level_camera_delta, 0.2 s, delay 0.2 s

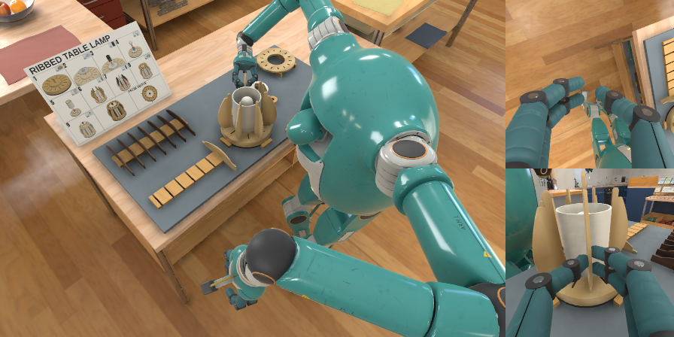R -11 816 971, 0 17 -98, -100 -2 0, 0, tips 0 -8 145, 12 8 147, -12 8 146. L -23 659 200, -25 96 14, -35 -22 91, 13, tips 0 16 146, 12 -15 147, -12 -14 147. Base. Camera 953, 2 81 59, 100 -2 0

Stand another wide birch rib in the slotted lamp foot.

R500505500t500512495i500489495m500490496 L500500500t500500500i500500500m500500500
